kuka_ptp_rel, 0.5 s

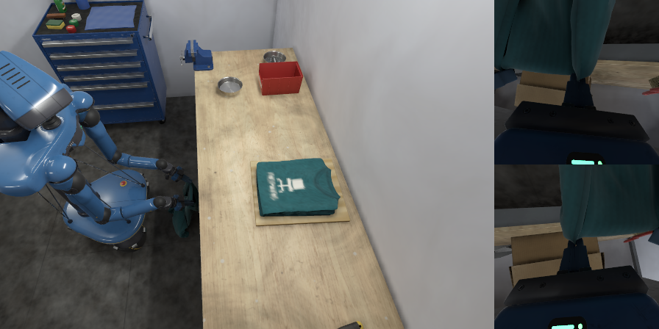R joints -10 -6 99 6 -41 -8, 568 -117 349, 78 20 -60, -25 97 0, 3. L joints -17 -4 98 5 -42 -6, 563 54 349, 73 -29 -62, 36 93 0, 3. Torso joints 201. Base. Camera 762 -1016 1991, 11 57 -81, 99 -15 3

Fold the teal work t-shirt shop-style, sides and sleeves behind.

R: PTP_REL {A1 0.54, A2 -0.47, A3 2.23, A4 -0.59, A5 -1.90, A6 0.78}
R: GRIP(0.0)
L: PTP_REL {A1 0.80, A2 -0.75, A3 2.23, A4 -0.58, A5 -0.96, A6 1.26}
L: GRIP(0.0)
